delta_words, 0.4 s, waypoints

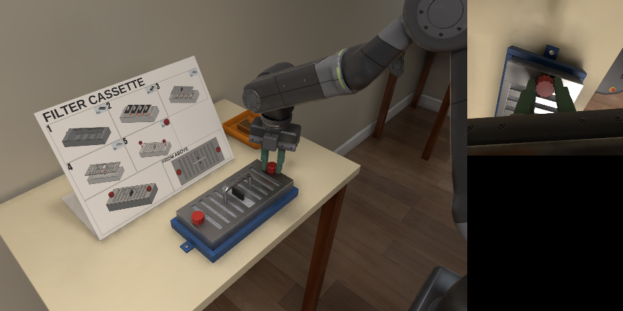R 95 575 717, -1 100 0, 93 1 -36, 25. Base. Camera 1496, 0 60 80, 100 0 0

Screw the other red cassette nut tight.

R down 1 cw 52 open 15 B500500500
